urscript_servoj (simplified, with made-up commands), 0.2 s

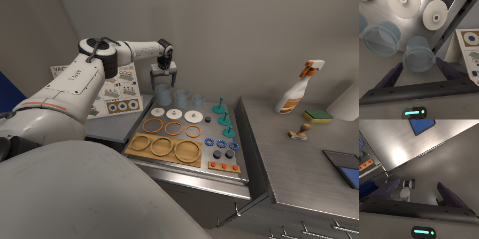R joints -22 132 35 107 -51 84 -138, 400 -300 245, 0 0 -100, -11 -99 0, 128. L joints 106 47 -122 46 -89 71 60, 614 597 119, 20 36 -91, -88 48 -1, 114. Torso joints 353. Base. Head 40 42. Camera 134 54 479, 57 48 -67, 64 -76 0
right: servoj([-0.3840, 2.3091, 0.6025, 1.8631, -0.8957, 1.4642, -2.4119])
right: rq_move(0)
left: servoj([1.8523, 0.8252, -2.1225, 0.7978, -1.5556, 1.2370, 1.0518])
left: rq_move(28)
set_torso([0.353])
set_base([0.000, 0.000, 0.0000])
set_head([0.7007, 0.7331])

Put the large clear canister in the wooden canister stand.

left: rq_move(78)
set_base([0.000, 0.000, 0.0001])
set_head([0.6989, 0.7331])
